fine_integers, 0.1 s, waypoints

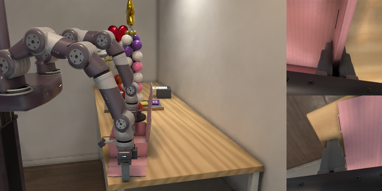R 489 -282 12, 0 0 -100, -3 100 0, 0. L 489 131 31, -1 0 -100, -3 100 0, 13. Base. Camera 584 -1220 572, -3 97 -25, 100 2 -1
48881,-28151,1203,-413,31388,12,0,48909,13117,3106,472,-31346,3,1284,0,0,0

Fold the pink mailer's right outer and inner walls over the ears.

48868,-27541,999,-417,31387,8,25,48868,13121,3077,409,-31349,57,829,11,-33,-3
